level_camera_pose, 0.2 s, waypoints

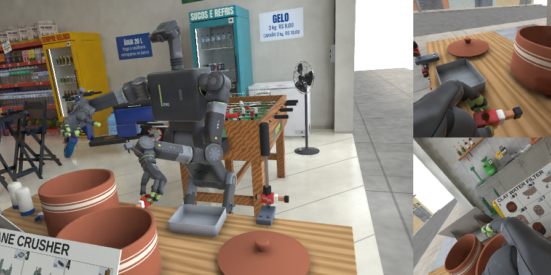R -484 211 1121, 71 26 -65, -68 0 -74, 96, tips 15 -12 123, 23 106 124, 6 106 125, -10 40 67, -21 39 60. L -262 476 1029, -30 82 -49, -85 1 53, 20, tips 16 -27 125, 25 -61 126, 6 -62 125, -10 -43 56, -22 -42 51. Base. Camera 556, -2 25 97, 100 10 0
R379553530571526435432500426096t500500500i500500500m500500500r500500500l500500500 L435619507470582451415501553020t500500500i500500500m500500500r500500500l500500500 B500500500

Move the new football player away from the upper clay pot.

Ri499500500m499500500 L435623507470582451415501553005t504476493i497515495m500508497l501501501
